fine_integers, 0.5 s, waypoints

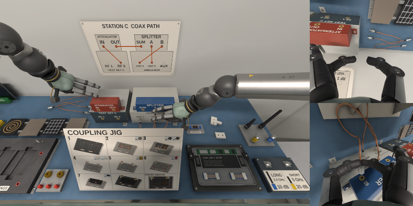R 480 -61 122, 11 56 -82, -4 83 56, 0, tips 0 -10 129, 23 82 143, 0 6 131, -23 81 143. L 561 373 237, 37 0 -93, 0 100 0, 22, tips 0 21 129, 23 -101 131, 0 -19 130, -23 -102 129. Base. Head 0 49. Camera 133 1 650, 66 0 -75, 0 -100 0
48012,-6102,12202,-73,28906,8955,0,0,-1019,12869,2303,8162,14314,0,578,13074,-2303,8149,14318,56103,37293,23661,18,27640,4,2241,0,2094,12906,2303,-10068,13096,0,-1917,13042,-2303,-10231,12920,0,0,0,7,8501

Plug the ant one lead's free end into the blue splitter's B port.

48693,-6116,12049,-290,29304,9083,0,0,1105,11186,2303,7851,14470,0,-2519,10177,-2303,7870,14457,56099,37279,23672,18,27639,-4,2233,0,2081,12914,2303,-10305,12865,0,-1891,13029,-2303,-10301,12874,-3,1,1,2,8501
